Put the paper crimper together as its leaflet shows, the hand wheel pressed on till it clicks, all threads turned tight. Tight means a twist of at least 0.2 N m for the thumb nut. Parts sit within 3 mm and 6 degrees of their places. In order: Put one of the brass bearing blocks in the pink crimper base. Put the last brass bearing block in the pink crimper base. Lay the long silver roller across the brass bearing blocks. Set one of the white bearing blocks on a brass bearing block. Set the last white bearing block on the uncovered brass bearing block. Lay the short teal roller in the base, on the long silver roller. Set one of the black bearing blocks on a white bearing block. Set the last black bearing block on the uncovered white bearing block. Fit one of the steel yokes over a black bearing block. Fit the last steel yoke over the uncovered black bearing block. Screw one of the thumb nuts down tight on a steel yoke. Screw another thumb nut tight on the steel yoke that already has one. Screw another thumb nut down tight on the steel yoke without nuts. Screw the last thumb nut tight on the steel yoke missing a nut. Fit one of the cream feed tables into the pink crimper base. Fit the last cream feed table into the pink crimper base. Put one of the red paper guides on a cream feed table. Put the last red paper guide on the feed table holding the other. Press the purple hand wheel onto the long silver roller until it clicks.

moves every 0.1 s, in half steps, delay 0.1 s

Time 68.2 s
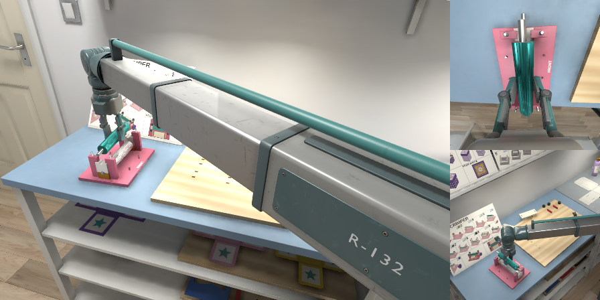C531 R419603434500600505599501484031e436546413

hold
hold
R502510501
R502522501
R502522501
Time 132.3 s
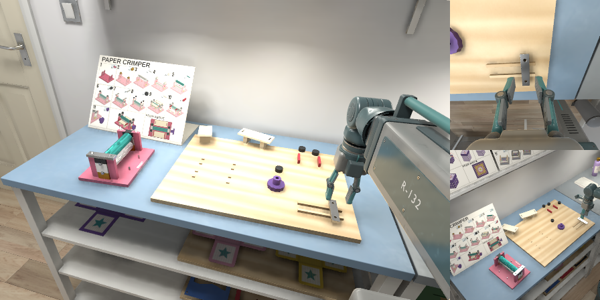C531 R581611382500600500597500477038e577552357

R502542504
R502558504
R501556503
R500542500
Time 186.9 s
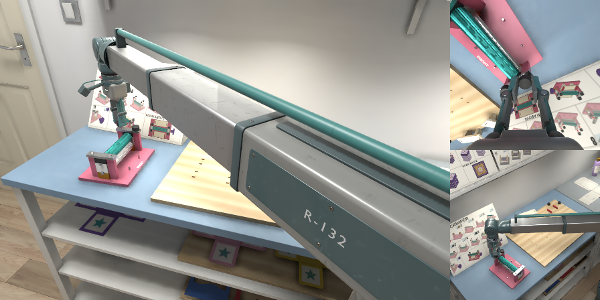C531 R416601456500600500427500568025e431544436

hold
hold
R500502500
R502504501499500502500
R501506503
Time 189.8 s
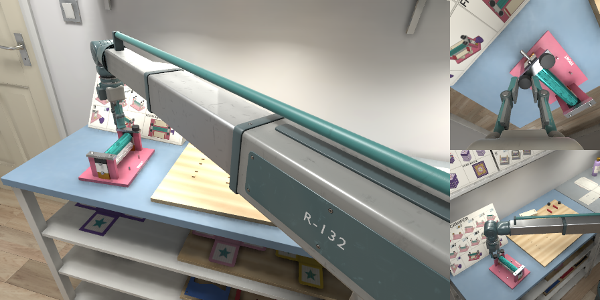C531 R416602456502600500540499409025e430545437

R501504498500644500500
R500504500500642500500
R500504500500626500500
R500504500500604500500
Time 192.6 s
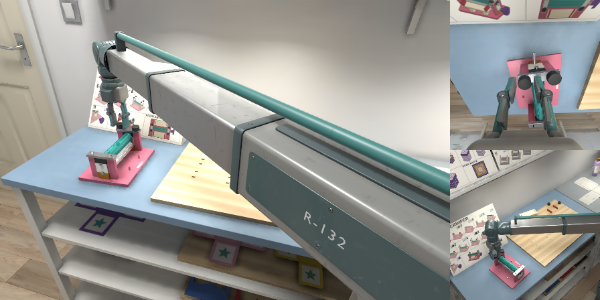C531 R416603456500600500600500495034e431546436

R500500500500356500500
R500500500500356500500
R500500500500356500500
R500500500501354498500
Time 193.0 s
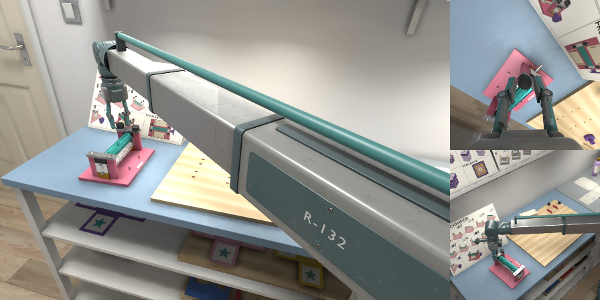C531 R416603456500600500572500570034e431546436

R500500500501354498500
R500500500500354500500
R500500500500356500500
R500500500500356500500
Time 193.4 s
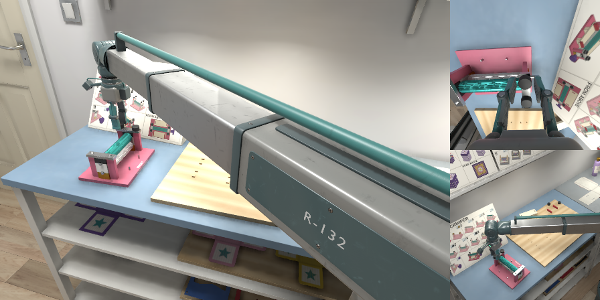C531 R416603456500600500496500600034e431546436

R500500500500356500500
R500500500500356500500
R500500500500356500500
R500500500500358500500
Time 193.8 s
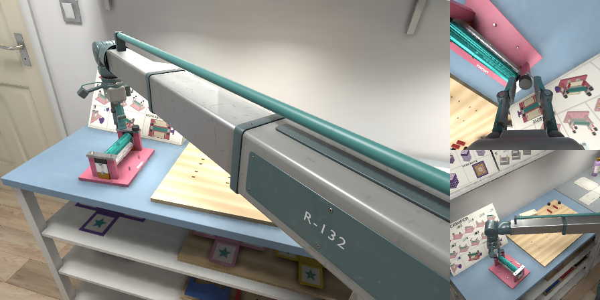C531 R416603456500600500424500565034e431546436

R500500500500372500500
R500500500500400500480
R500500500500460500500
R500500500500522500500
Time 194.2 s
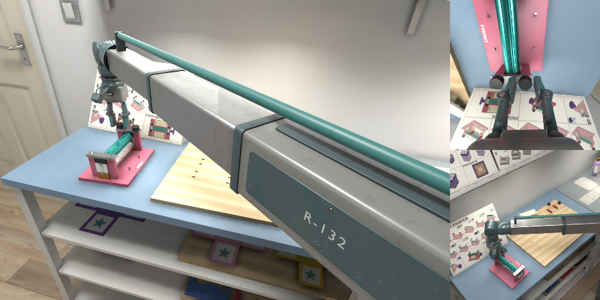C531 R416603456500600500400500503030e431546437

R500500500500580500500
R500500500500616500500
R500500500500636500500
R500500500500642500500
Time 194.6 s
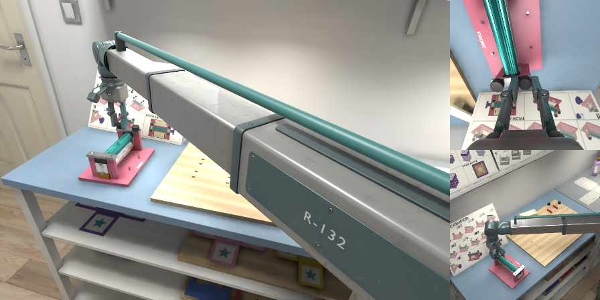C531 R416603456500600500410500544024e431546436

R500500500500644500500
R500500500500644500500
R500500500500646500500
R501502498500646500500
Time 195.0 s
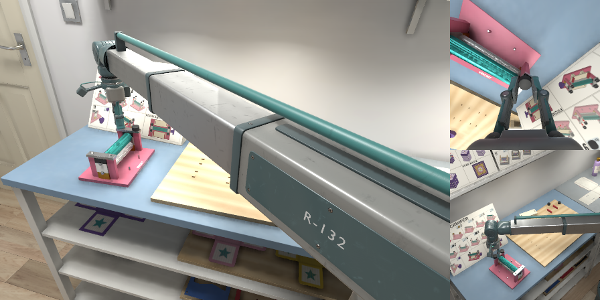C531 R416603456500600500471500596024e431546436

R503502499500646500500
R501502498500644500500
R501502498500644500500
R501502498500644500500
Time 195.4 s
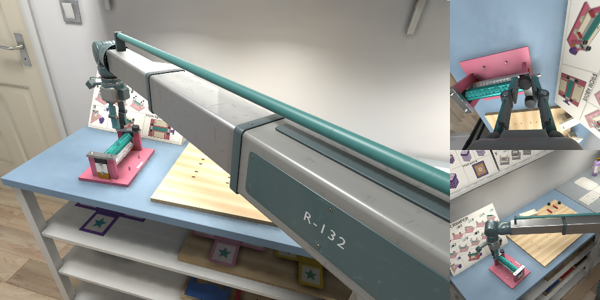C531 R416603456500600500551500586024e431546436

R501502498500646500500
R501502498500646500500
R501502498500644500500
R501502498500644500500
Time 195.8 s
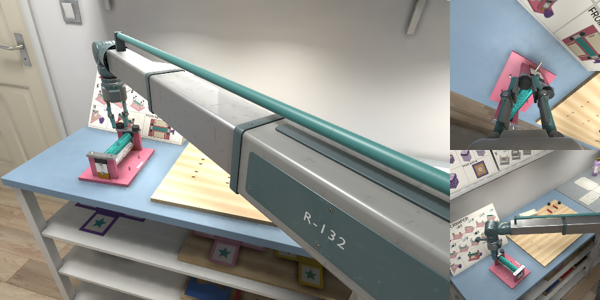C531 R416603456500600500595500530024e431546436

R501502498500644500500
R501502498500646500500
R501502498500646500500
R501502498500644500500
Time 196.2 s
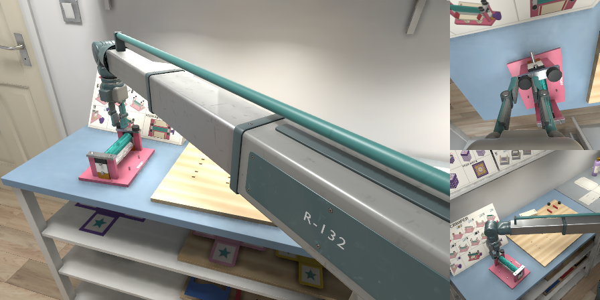C531 R416603456500600500581500441024e431546436

R501502498500644500500
R500502500500644500500
R500502500500646500500
R500502500500642500500
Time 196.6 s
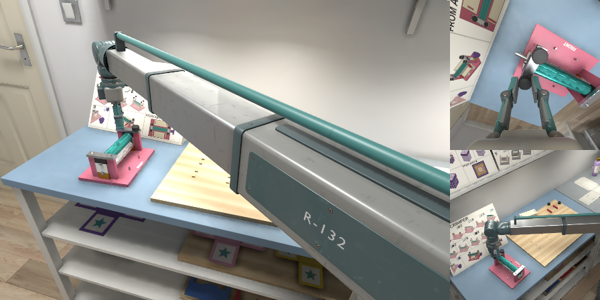C531 R416603456500600500512500401024e431546437

R500502500502626501500
R500502500502604501500
R500502500500568500500
hold
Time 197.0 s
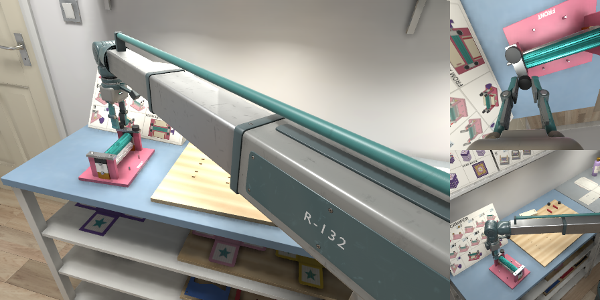C531 R416603456500600500445500416024e431546437

hold
hold
hold
hold
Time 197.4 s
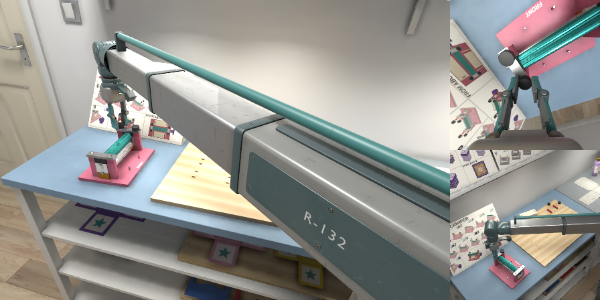C531 R416603456500600500438500422024e431546437

R500502500501472498510
R500502500501442498500
R500502500500404500500
R500502500500380500500
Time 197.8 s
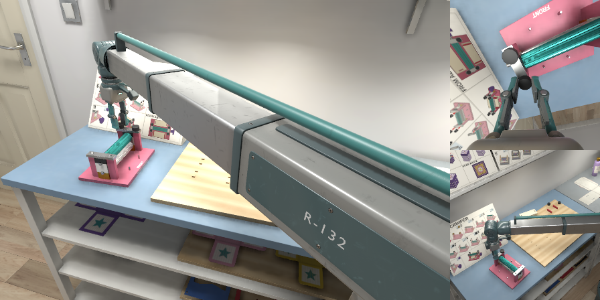C531 R416603456500600500460500408024e431546437

R500502500500364500500
R500502500500356500500
R500502500500354500500
R500498500500354500500
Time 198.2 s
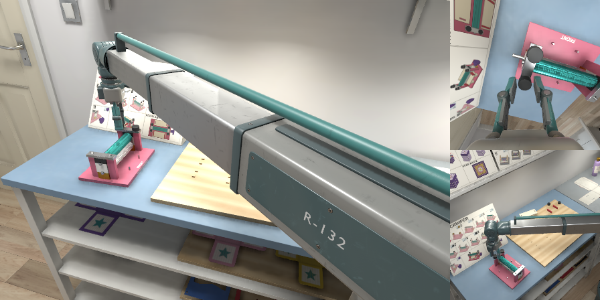C531 R416603456500600500537500407035e431546437

R500498500500356500500
R500500500500356500500
R500500500500356500500
R500500500500356500500
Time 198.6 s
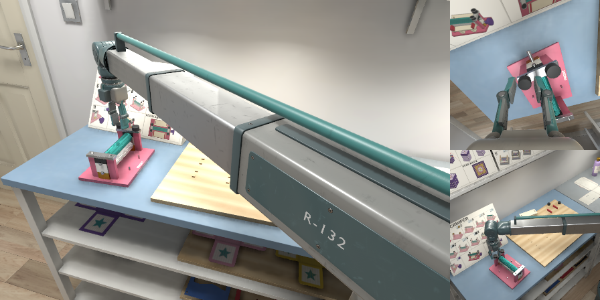C531 R416603456500600500593500464035e431546436

R500500500500354500500
R500500500500354500500
R500500500500354500500
R500500500500356500500
